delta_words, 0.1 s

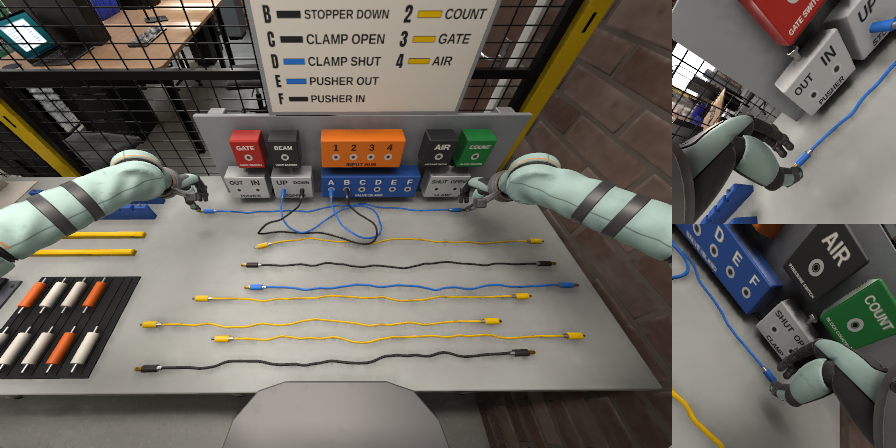R 342 480 436, 5 100 0, -9 1 100, 18, tips 14 34 103, 18 65 106, 4 63 106. L -357 480 449, -5 100 0, 1 0 -100, 23, tips 13 -22 104, 20 -57 105, 6 -57 105. Base. Head 0 45. Camera 552, 0 79 62, 100 0 0

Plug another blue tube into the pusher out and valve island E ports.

R close 6t503517491i500510500m500510501 L right 0 open 1t500500500i500500500m500500500
